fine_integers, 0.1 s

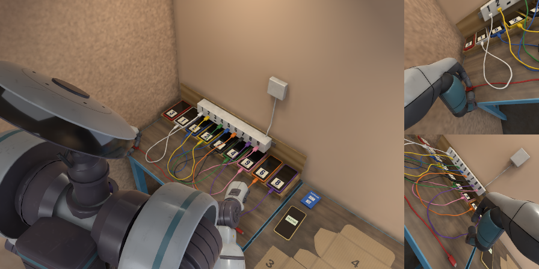R 451 -205 93, 27 -20 -94, 96 10 25, 5, tips 25 40 134, 26 76 136, 9 55 93. L 563 348 31, 5 0 -100, -100 -4 -5, 5, tips 24 -40 133, 27 -77 135, 9 -54 93. Base. Camera -217 -361 1177, 62 29 -72, 41 -91 -1
45067,-20492,9282,19071,20578,558,458,2484,4025,13383,2638,7596,13553,876,5450,9280,56312,34813,3069,-22428,21492,-506,545,2401,-3980,13320,2655,-7681,13493,865,-5449,9342,0,0,0

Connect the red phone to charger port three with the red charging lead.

43518,-19334,9513,20305,18667,439,471,2478,4036,13381,2609,7593,13548,800,5452,9242,56339,34796,3115,-22419,21484,-507,536,2377,-3958,13309,2653,-7683,13487,866,-5441,9344,-3,0,0
